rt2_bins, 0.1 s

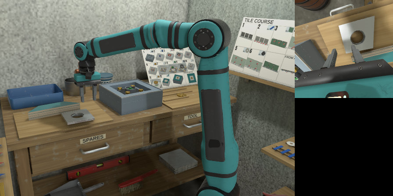R 632 299 99, 0 -1 -100, 4 100 -1, 46. Camera -466 682 517, 79 -51 -34, -53 -85 3

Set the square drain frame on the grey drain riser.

0 128 129 126 128 128 128 149
